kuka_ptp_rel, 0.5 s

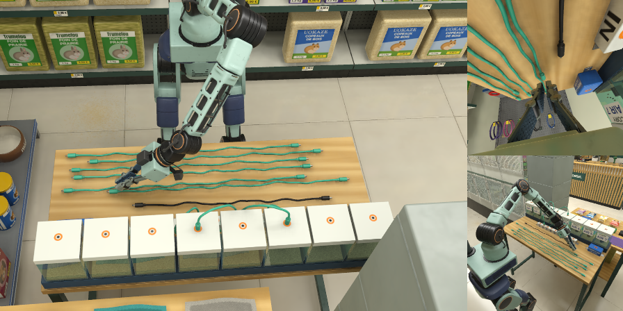R joints -21 60 -39 98 -24 29 -71, 534 -266 860, 0 -70 -71, 100 1 0, 7. Torso joints 374. Camera 1407 -89 2280, -56 10 -82, 9 99 6

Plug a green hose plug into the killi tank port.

PTP_REL {A1 6.56, A2 4.54, A3 1.04, A4 -4.39, A5 -0.96, A6 -3.22, A7 -1.41}
GRIP(0.5)
